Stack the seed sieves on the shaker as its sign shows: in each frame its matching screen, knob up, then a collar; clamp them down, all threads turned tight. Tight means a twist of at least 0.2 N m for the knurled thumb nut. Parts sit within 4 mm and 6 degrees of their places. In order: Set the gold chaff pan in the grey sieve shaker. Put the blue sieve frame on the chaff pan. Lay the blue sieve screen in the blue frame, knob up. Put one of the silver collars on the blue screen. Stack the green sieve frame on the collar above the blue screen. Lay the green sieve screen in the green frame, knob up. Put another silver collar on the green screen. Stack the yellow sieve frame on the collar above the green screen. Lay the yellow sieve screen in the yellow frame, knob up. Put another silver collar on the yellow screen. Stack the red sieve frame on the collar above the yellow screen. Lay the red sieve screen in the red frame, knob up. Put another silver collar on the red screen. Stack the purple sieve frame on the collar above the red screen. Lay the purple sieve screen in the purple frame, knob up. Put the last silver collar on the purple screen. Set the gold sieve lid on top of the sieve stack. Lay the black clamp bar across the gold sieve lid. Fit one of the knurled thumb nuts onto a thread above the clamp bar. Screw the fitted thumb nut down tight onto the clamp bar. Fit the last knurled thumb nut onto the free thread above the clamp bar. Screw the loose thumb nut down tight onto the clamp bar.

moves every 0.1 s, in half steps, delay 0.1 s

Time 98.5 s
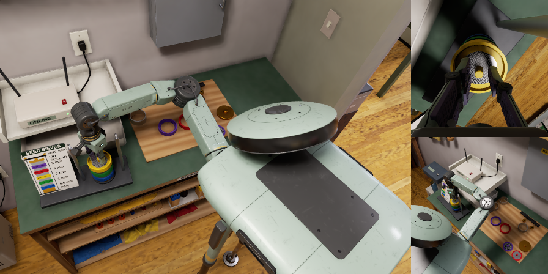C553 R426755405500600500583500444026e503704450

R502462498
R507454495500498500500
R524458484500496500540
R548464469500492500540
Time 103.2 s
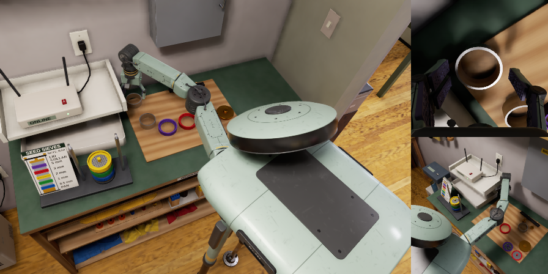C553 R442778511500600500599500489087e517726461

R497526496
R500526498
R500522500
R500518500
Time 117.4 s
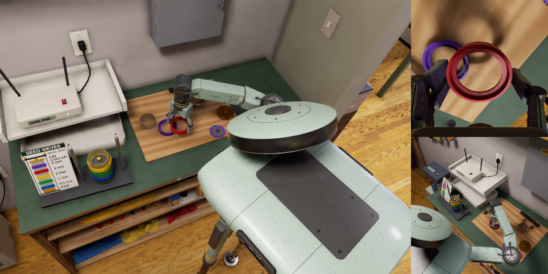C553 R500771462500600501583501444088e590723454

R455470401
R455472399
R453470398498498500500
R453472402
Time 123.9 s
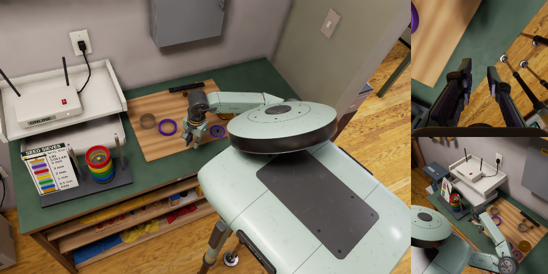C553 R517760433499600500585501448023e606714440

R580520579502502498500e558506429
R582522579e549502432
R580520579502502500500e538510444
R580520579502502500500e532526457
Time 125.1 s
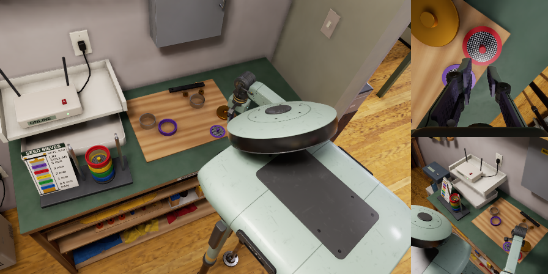C553 R566775479499600500583500444023e627727414

R505514509
hold
hold
hold
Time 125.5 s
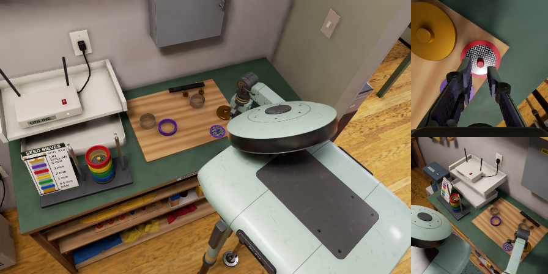C553 R567777481500600500583500444023e627728414

hold
R500508502
R505518503
R504528501
R502530500
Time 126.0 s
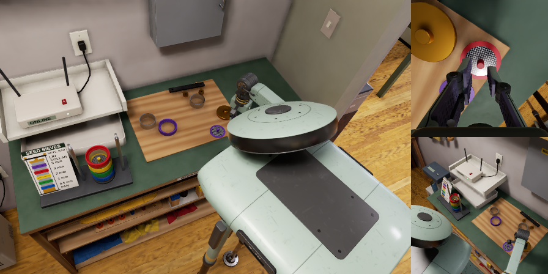C553 R567779481500600500583500444023e627729414

R500528500
R498520500
R500510500
R500504500
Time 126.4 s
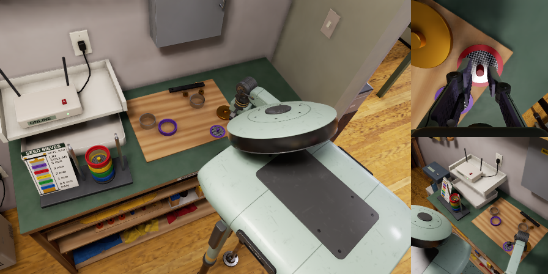C553 R567784482500600500583500444023e627732414

hold
R500500500500500500484
hold
hold
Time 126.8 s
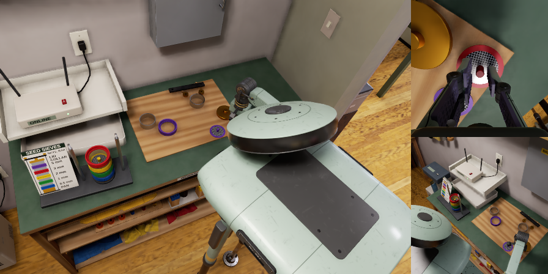C553 R567785482500600500583500444018e627732414

hold
hold
hold
R500500500500500500496
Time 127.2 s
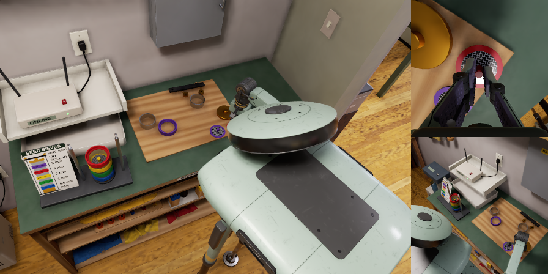C553 R567785482500600500583500444010e627732414

R500500500500500500504
hold
hold
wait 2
R500484500
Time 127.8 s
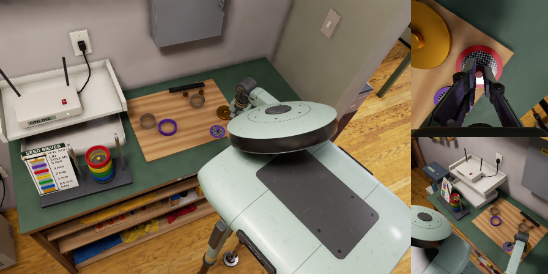C553 R567785482500600500583500444010e627732414

R498468498
R489456492
R475456479
R454456462
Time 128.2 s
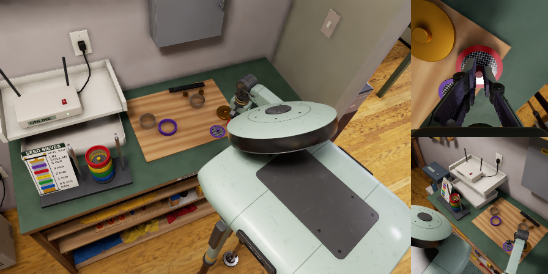C553 R566778480500600501583501444010e627729414

R433460445
R417462433
R415466432
R413468428498500500500
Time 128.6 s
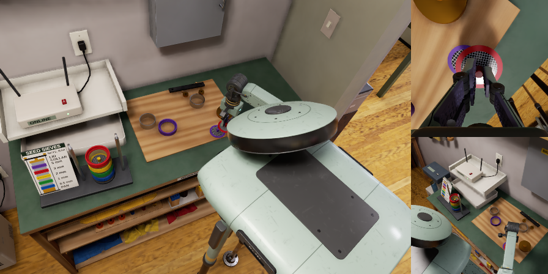C553 R550769467500600501583500444010e625722418

R413470428
R411470428
R411470428
R411470428
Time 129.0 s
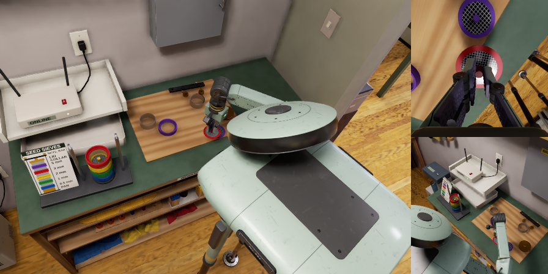C553 R532763453501600501583500444010e618714426

R413472428
R411472428
R411472428
R409470429e414458559
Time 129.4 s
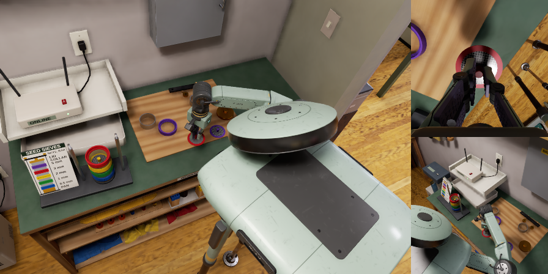C553 R517758440501600501583500444010e608707435

R409470429e404472565
R409472431e391484567
R411472432e382490562
R409472431e369496560
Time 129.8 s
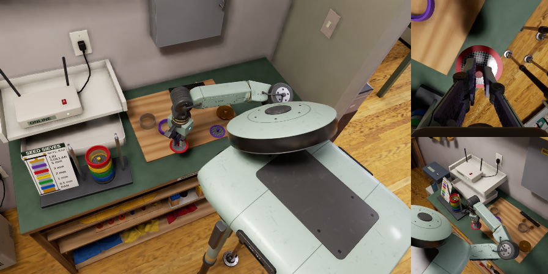C553 R499752426501600501583500444010e589699447

R411472430e364502550
R409474432e362496534
R407474433e358494521
R406474435e359492507
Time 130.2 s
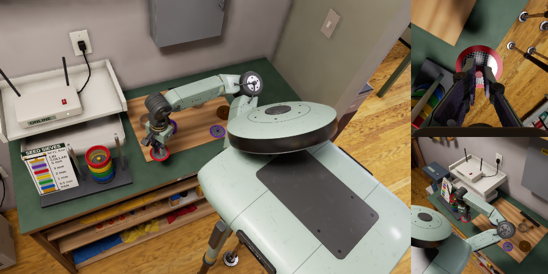C553 R478746410501600500583500444010e553697458

R404474439e370488493
R401476444e369498487
R400478450e377498478
R395482463e392494469
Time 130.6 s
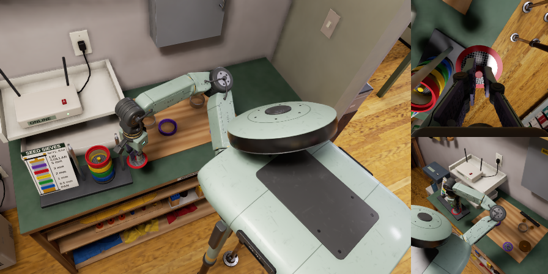C553 R461741399501600500583499444010e532696456

R390486478
R389492504
R397498529
R414502545
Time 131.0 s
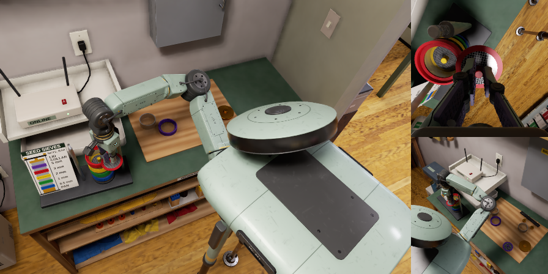C553 R439739396501600500583499444010e511695449

R434506546
R455512539
R474514528
R488510514
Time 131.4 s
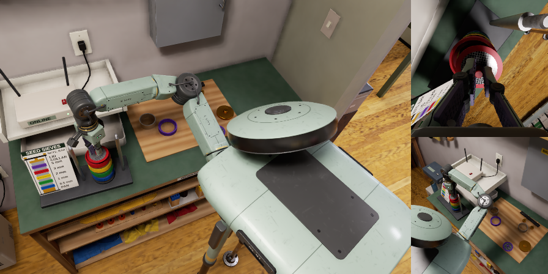C553 R426740404501600500583500444010e504697447

hold
R500500502
hold
hold
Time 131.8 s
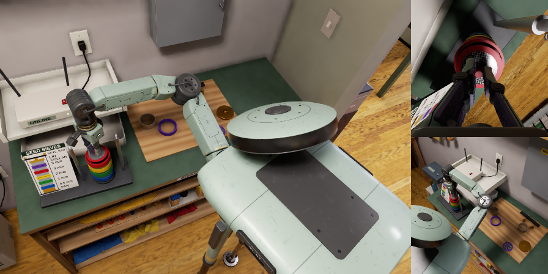C553 R425741405500600500583500444010e503698447

hold
R500508500
R502518500
R502522500
R500520502
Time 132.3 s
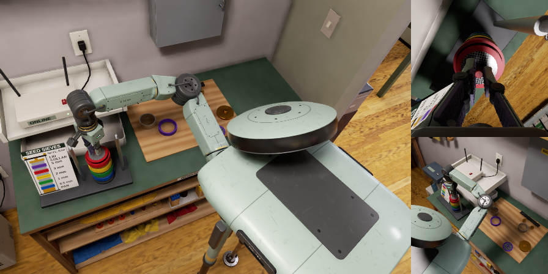C553 R426743405500600500583500444010e503699447

R500516502
R500514500
hold
hold
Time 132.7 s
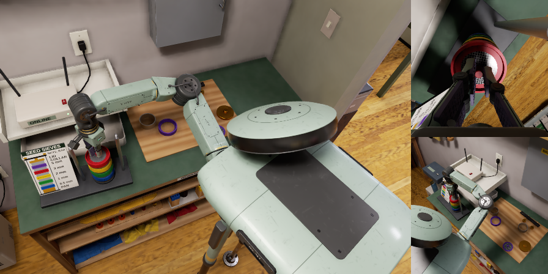C553 R426746405500600500583500444010e504700448

hold
R500502500500500500516
hold
hold
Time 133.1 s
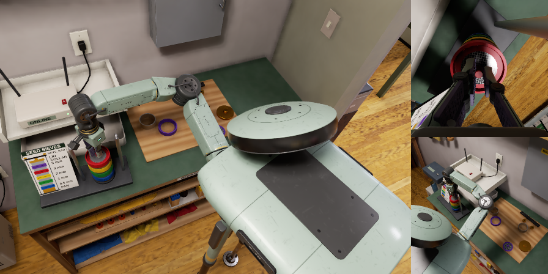C553 R426746405500600500583500444012e504700448

hold
hold
hold
R500498500
R500484500
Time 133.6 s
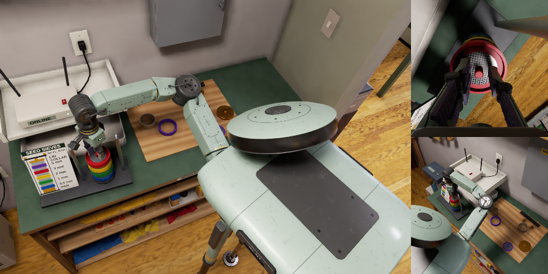C553 R426747405500600500583500444026e504701448

R500468500
R504458497
R513462490500500500540
R533474477500498500540
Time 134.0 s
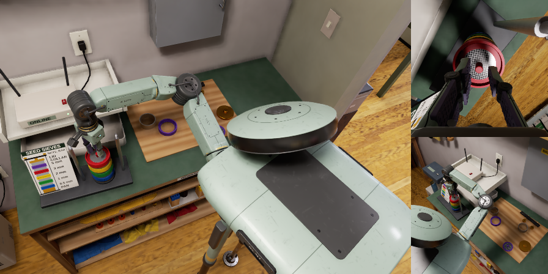C553 R426740405500600500583500444026e504697447

R553490462500496500540
R576504450500496500540
R591514446500496498540
R602522455500494498540
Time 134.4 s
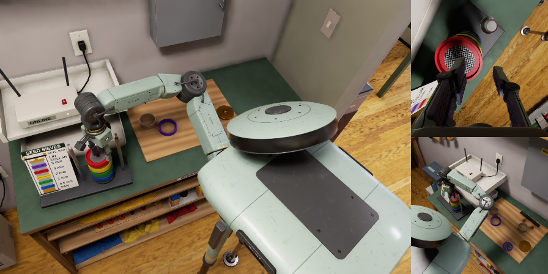C553 R438739397499600501584501446050e511695449

R605526470498494498533
R599528500498496498500
R595532526
R585532556
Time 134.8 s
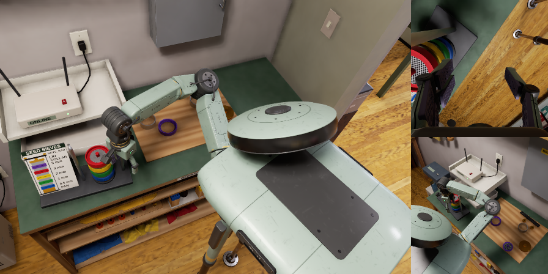C553 R456743392499600501586501449081e521696454

R576530576
R566528591
R561526596
R553526599e618522503
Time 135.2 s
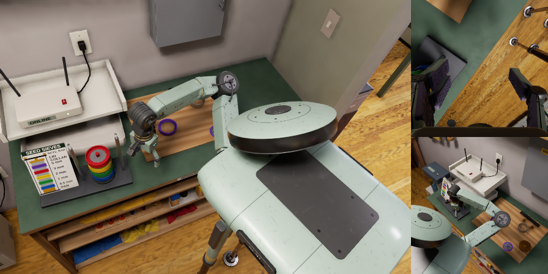C553 R474750409499600500586500449087e548708462

R552526604e616514493
R550522604502502500500e609504482
R548522604e596506478
R546524606502502500500e584512478
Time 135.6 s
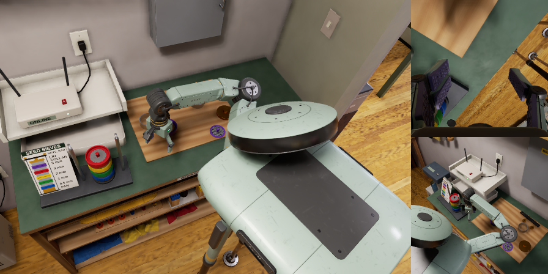C553 R484755429500600500586500448087e570711459

R546524604e570524482
R544522605502502500500e563504475
R544522605e555498474
R544522605502502500500
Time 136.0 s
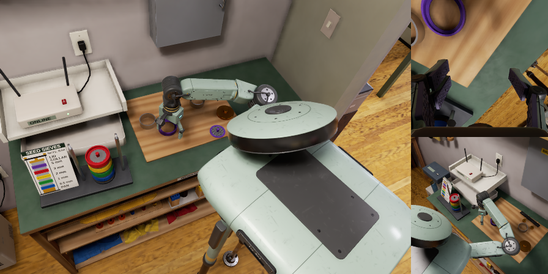C553 R493760451500600500585500447087e584713455

R544524605500502500500
R542524605
R542522605502502500500
R541522603
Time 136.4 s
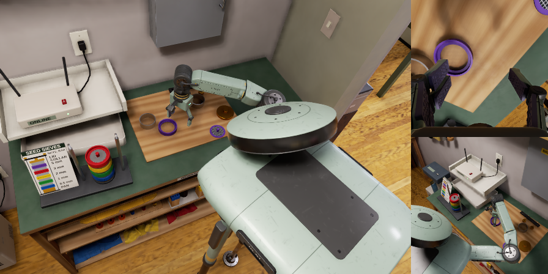C553 R502765473500600499584500446087e590718453

R541524603502502500500
R539524603502502500500
R540524605502502500500
R540526605502502500500
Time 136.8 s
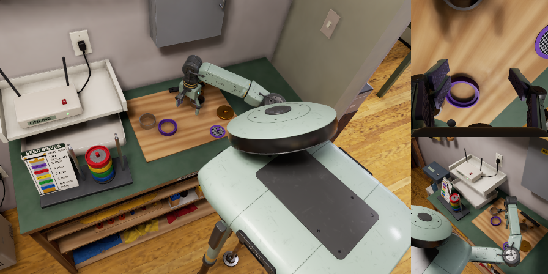C553 R510769491500600499584500445087e591721453

R537526598502502500500
R531526584502502500500
R524526569
R515524544
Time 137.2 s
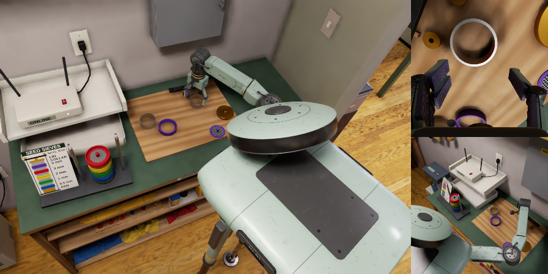C553 R519775513500600499583500444087e587725456

R508522525
R499514510
hold
R498500500
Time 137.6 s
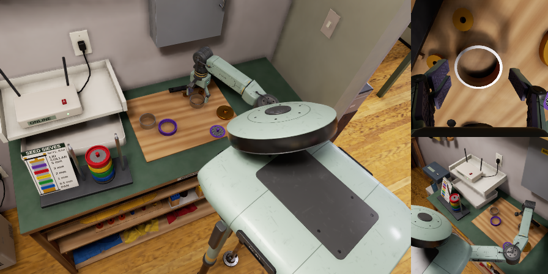C553 R521779518500600500583500444087e586727456

hold
R500500500
R500508500
R500518500500502500500
